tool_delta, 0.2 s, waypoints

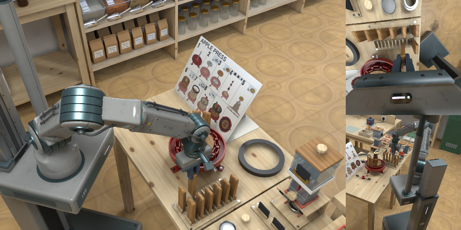R 63 976 720, 1 100 0, -85 1 -53, 11. Base. Camera 1936, 0 70 72, 100 0 0

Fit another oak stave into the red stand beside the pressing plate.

R477459467499499500489 B500500500
